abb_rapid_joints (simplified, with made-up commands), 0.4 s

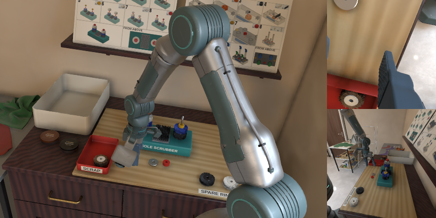R joints -37 39 113 0 27 -47, 432 304 80, 1 1 -100, -99 11 -1, 68. Torso joints 330. Camera -409 270 855, 84 -5 -54, 1 -99 11
MoveAbsJ [-37.0,39.4,113.0,0.1,26.6,-47.1], v10, fine, tool0;
g_MoveTo 68.3;
Set_torso [329.5];

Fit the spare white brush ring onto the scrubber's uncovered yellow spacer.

MoveAbsJ [-27.5,35.5,124.0,-0.3,19.8,-56.1], v300, fine, tool0;
